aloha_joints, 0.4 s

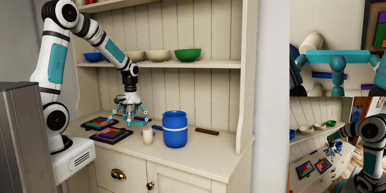R joints 10 12 119 0 53 -34, 483 -78 113, -6 0 -100, 91 41 -5, 126, tips 0 -119 127, 111 -37 130, 42 59 147, 13 -17 93, -68 -22 147. Torso joints 673. Base. Camera -454 -653 489, 86 46 -23, 45 -89 -6
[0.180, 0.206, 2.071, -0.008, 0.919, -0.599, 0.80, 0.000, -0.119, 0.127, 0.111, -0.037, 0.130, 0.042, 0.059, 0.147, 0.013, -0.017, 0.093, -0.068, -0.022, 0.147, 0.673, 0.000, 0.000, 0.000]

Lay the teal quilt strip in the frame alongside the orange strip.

[-0.058, 0.316, 1.944, 0.014, 0.933, -0.421, 0.70, 0.000, -0.119, 0.128, 0.111, -0.038, 0.130, 0.038, 0.054, 0.148, 0.013, -0.017, 0.093, -0.062, -0.019, 0.148, 0.673, 0.000, 0.000, 0.000]
